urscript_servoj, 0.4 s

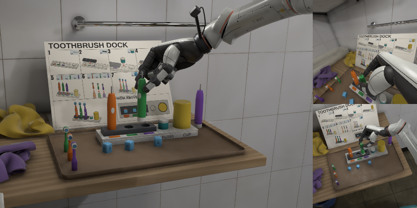R joints 15 6 101 41 64 -46, 656 71 969, -1 69 -72, 100 1 0, 9, tips 22 45 176, 22 85 178, 10 64 89, -14 61 80, -31 59 72. Torso joints 288. Camera -197 671 1190, 77 -58 -26, -60 -80 3
servoj([0.2597, 0.1045, 1.7584, 0.7171, 1.1140, -0.7945])
rq_move(239)
set_thumb([0.022, 0.045, 0.176])
set_index([0.022, 0.085, 0.178])
set_middle([0.010, 0.064, 0.089])
set_ring([-0.014, 0.061, 0.080])
set_little([-0.031, 0.059, 0.072])
set_torso([0.288])

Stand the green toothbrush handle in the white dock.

servoj([0.2444, 0.3259, 1.4884, 0.6027, 1.4179, -1.0041])
rq_move(255)
set_thumb([0.024, 0.060, 0.172])
set_index([0.024, 0.073, 0.175])
set_middle([0.009, 0.064, 0.090])
set_ring([-0.014, 0.061, 0.079])
set_little([-0.030, 0.058, 0.073])
